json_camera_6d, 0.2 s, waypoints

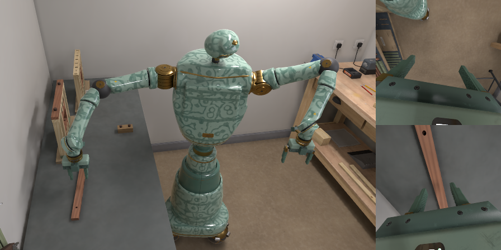R -514 244 1467, -7 79 60, 99 -4 16, 56. L 527 175 1524, -7 80 60, 100 6 3, 110. Base. Camera 2021, 7 -80 -60
{"right": {"position": [-0.514, 0.244, 1.467], "rotation": [-0.149, -0.606, 0.781, 0.987, -0.039, 0.158], "gripper": 0.056}, "left": {"position": [0.527, 0.175, 1.524], "rotation": [0.010, -0.597, 0.802, 0.998, 0.060, 0.032], "gripper": 0.110}, "base": [0.000, 0.000, 0.000]}

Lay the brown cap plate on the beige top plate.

{"right": {"position": [-0.516, 0.244, 1.466], "rotation": [-0.149, -0.606, 0.782, 0.986, -0.036, 0.160], "gripper": 0.056}, "left": {"position": [0.527, 0.175, 1.524], "rotation": [0.010, -0.597, 0.802, 0.998, 0.060, 0.032], "gripper": 0.110}, "base": [0.000, 0.000, 0.000]}
